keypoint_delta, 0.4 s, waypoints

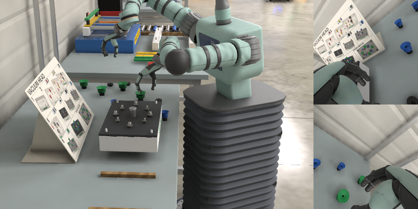R -213 534 1974, 0 100 0, -88 0 48, 37, tips 13 15 104, 20 64 105, 5 64 105. L -44 619 1747, -2 100 -1, 90 2 43, 45, tips 13 -11 104, 20 -68 105, 5 -68 105. Base. Camera 750, 0 37 93, 100 0 0

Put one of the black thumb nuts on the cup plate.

R500500500504499498496499502t500499500m500500500 L506545537509499497495501509t500500500i500499500m500500500 B500500500
